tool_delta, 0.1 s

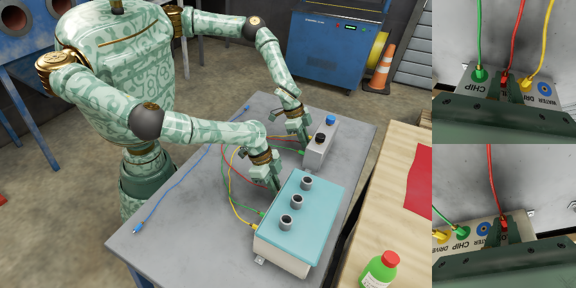R 175 701 564, 40 88 -26, 55 0 84, 13. L 318 701 785, 40 88 -26, 54 1 84, 13. Base. Camera 747, -1 67 75, 100 2 0

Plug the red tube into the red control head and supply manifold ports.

R489499506500497500487 L489500505500497500487 B500500500
